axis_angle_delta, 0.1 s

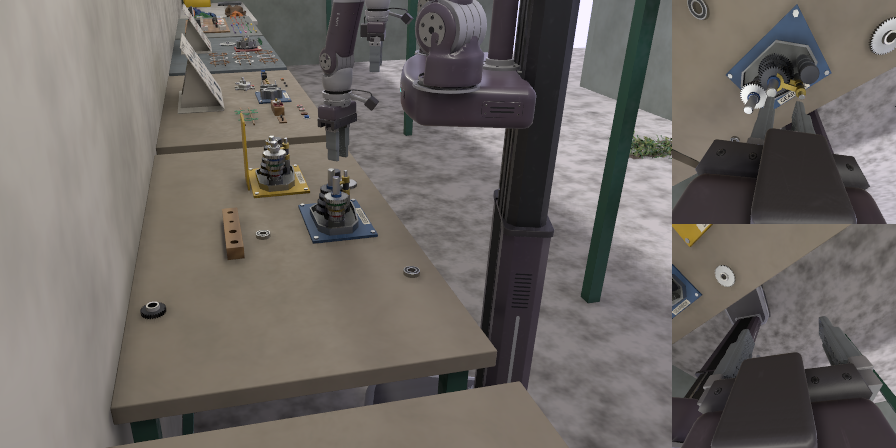R 232 -441 310, 1 1 -100, 0 -100 -1, 94. L 292 -23 173, 0 1 -100, -47 -88 -1, 28. Base. Camera 110 1374 648, 12 -90 -43, -99 -13 -1

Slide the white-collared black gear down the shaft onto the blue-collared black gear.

right position: 0.7 0.8 0.2; rotation: -0.73 0.68 0.07 0.7
left position: 0.6 0.7 -0.2; rotation: -0.76 0.64 0.08 0.6
base: 2.8 3.3 4.1
